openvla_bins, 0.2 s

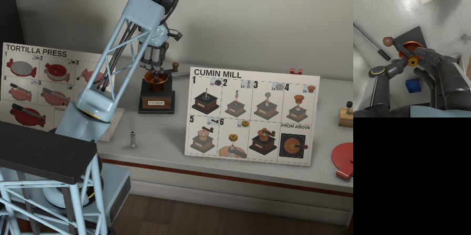R -74 -195 1896, 0 77 64, -49 56 -67, 22, tips 0 -22 175, 30 15 176, 0 24 178, -30 16 176. Camera 1237, 0 -77 -63

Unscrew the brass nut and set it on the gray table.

128 124 125 128 128 128 12 128 128 128 128 128 128 128 128 128 128 128 128
